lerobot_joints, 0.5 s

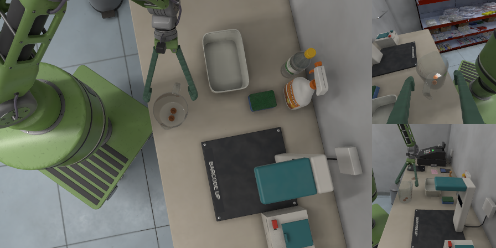R joints 21 41 117 -44 59 -22, 342 -309 119, -57 -42 -71, -60 80 1, 140. Torso joints 116. Camera 217 -460 1123, 8 5 -100, 56 -83 0
{"j1.pos": 21.1, "j2.pos": 41.4, "j3.pos": 116.6, "j4.pos": -43.8, "j5.pos": 59.1, "j6.pos": -22.0, "grip.pos": 100, "t1.pos": 115.6}

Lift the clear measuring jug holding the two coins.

{"j1.pos": 25.5, "j2.pos": 45.4, "j3.pos": 119.4, "j4.pos": -51.2, "j5.pos": 53.1, "j6.pos": -16.8, "grip.pos": 100, "t1.pos": 115.6}
